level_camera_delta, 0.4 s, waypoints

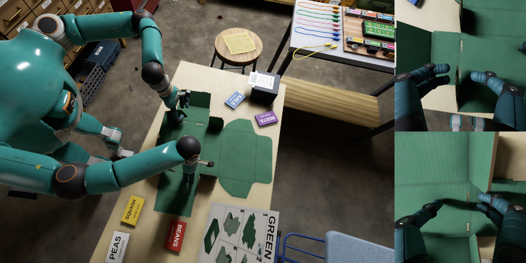R -20 747 181, 1 100 -1, -17 -1 -99, 64, tips 0 -42 142, 12 40 143, -12 38 144. L -52 687 405, 38 92 -7, -17 -1 -99, 34, tips 0 26 129, 12 -25 131, -12 -25 130. Base. Camera 769, 0 91 42, 100 0 0

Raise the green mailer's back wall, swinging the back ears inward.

R542477469499500480489t500506492i500492489m500495489 L490535502499500500489t500497500i500508500m500508500 B500500499
